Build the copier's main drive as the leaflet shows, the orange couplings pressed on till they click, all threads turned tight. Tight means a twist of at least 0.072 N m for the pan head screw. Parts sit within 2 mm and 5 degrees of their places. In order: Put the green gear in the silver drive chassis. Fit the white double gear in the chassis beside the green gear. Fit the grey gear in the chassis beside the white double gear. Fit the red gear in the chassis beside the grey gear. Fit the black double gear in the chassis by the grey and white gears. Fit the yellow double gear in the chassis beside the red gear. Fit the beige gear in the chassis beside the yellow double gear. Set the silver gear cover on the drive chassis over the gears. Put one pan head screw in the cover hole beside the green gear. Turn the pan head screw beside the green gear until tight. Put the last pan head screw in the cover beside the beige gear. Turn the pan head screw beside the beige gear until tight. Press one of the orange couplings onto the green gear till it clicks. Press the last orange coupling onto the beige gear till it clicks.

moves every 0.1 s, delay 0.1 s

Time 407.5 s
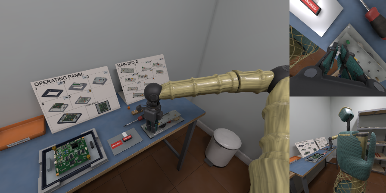C536 R511642368501600499553500585008e627561354 E480535

R499500499500538500500
R499500498500542499500e499500501
R499500499501538499500
R500500500501529499500
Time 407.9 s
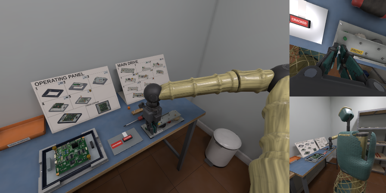C536 R510642366501600498587500549008e627561354 E480535

R501500501500517499500
hold
hold
R501500502501501499510
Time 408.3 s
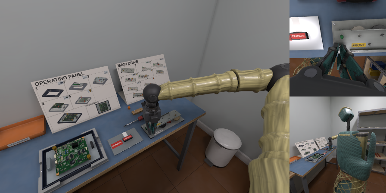C536 R509642366501600498597500524008e626560354 E480535

R500499502501501499507
R499499501
R498499500
hold
